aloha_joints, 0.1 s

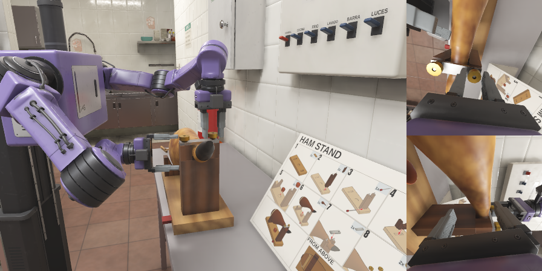R joints 52 33 69 131 -99 134 -52, 396 -57 207, 100 2 -1, 0 16 99, 87. L joints 81 -10 113 60 19 136 117, 512 -109 280, 0 0 -100, 98 22 0, 36. Torso joints 818. Base. Camera 460 -861 469, 3 97 -25, 100 -3 -1
[1.422, -0.166, 1.974, 1.049, 0.328, 2.370, 2.034, 0.39, 0.914, 0.579, 1.209, 2.290, -1.726, 2.343, -0.910, 0.93, 0.818, 0.000, 0.000, 0.000]

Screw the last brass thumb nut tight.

[1.441, -0.156, 1.943, 1.053, 0.386, 2.338, 1.845, 0.22, 0.914, 0.579, 1.209, 2.290, -1.726, 2.343, -0.910, 0.93, 0.818, 0.000, 0.000, 0.000]
